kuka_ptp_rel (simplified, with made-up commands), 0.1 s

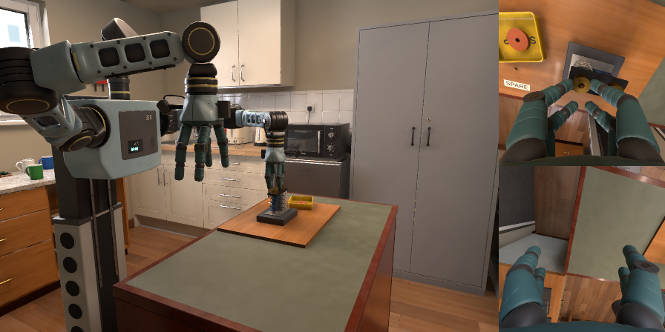R joints 128 59 -113 90 -71 101 119, 481 -339 1144, 0 0 -100, 0 100 0, 112, tips 19 -66 131, 19 66 131, -19 66 131, -19 -66 131. L joints 92 43 -93 92 -89 89 -40, 512 192 988, 0 0 -100, 2 -100 0, 20, tips 19 17 132, 19 -19 132, -19 -13 131, -19 12 131. Torso joints 720. Base. Camera 730 -905 1253, -27 95 -18, 96 27 -1

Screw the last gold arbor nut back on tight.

L: PTP_REL {A1 -0.04, A2 0.14, A3 0.05, A4 0.15, A5 -0.08, A6 0.07, A7 -3.79}
L: GRIP(2.2)
L: SET_thumb({thumb_x 0.0, thumb_y -16.9, thumb_z -10.1})
L: SET_index({index_x 0.0, index_y 22.6, index_z -17.1})
L: SET_middle({middle_x 0.0, middle_y 22.8, middle_z -17.0})
L: SET_ring({ring_x 0.0, ring_y -21.4, ring_z -17.4})
